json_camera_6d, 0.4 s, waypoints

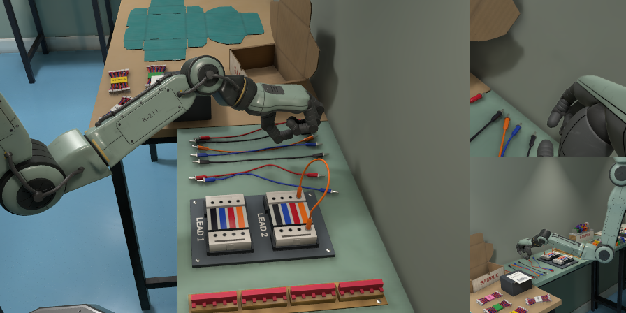R 140 -46 958, 39 70 59, 91 -39 -14, 11, tips 22 35 129, 23 78 131, 8 52 89, -14 48 79. Base. Camera 633, 1 -77 -64
{"arm": {"position": [0.140, -0.046, 0.958], "rotation": [-0.133, -0.595, 0.793, 0.910, -0.391, -0.140], "gripper": 0.011, "thumb": [0.022, 0.035, 0.129], "index": [0.023, 0.078, 0.131], "middle": [0.008, 0.052, 0.089], "ring": [-0.014, 0.048, 0.079]}, "base": [0.000, 0.000, 0.000]}

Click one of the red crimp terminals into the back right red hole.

{"arm": {"position": [0.143, -0.075, 1.007], "rotation": [0.240, -0.748, 0.619, 0.921, -0.026, -0.388], "gripper": 0.011, "thumb": [0.022, 0.035, 0.129], "index": [0.023, 0.078, 0.131], "middle": [0.008, 0.052, 0.089], "ring": [-0.014, 0.048, 0.079]}, "base": [0.000, 0.000, 0.000]}
